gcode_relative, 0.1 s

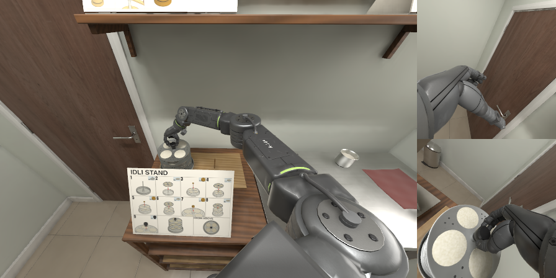R 678 -211 1109, -1 -2 -100, 63 77 -3, 26, tips 13 20 105, 20 58 106, 5 58 105, -8 34 54, -18 33 49. L 497 149 1523, 73 -56 -39, -62 -78 -3, 81, tips 13 10 103, 18 -89 104, 3 -89 105, -11 -90 102, -24 -88 86. Base. Head -35 40. Camera 124 -49 1606, 62 -44 -65, -58 -82 0

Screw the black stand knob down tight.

T1 G91 G1 X0.0 Y0.0 Z0.0 A0.2 B0.1 C-9.4 S10.6
T1 M100 (thumb) 0.3 1.5 0.1
T1 M100 (index) -0.1 -1.4 -0.7
T1 M100 (middle) 0.1 -1.7 -0.5
T1 M100 (ring) 0.0 0.0 -1.4
T1 M100 (little) 0.9 0.0 -0.9
